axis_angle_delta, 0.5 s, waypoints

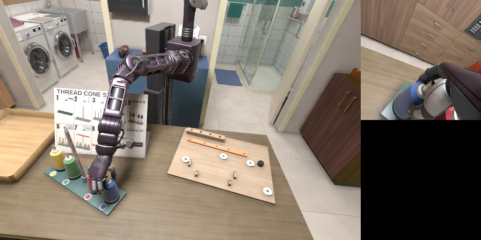R 58 -761 936, 15 0 -99, -7 -100 -1, 36, tips 12 13 104, 20 62 105, 6 62 105, -9 36 47, -18 35 43. Base. Camera 372 -1036 1516, -23 76 -61, 94 34 7

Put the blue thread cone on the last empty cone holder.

position: 0.1 0.0 0.1; rotation: 0.02 0.94 0.34 0.1; gripper: 5.2; thumb: 0.0 -0.6 0.0; index: -0.1 0.9 0.0; middle: 0.0 0.9 0.0; ring: 0.1 -0.2 0.2; little: 0.0 -0.1 0.2
base: 0.0 0.0 0.0
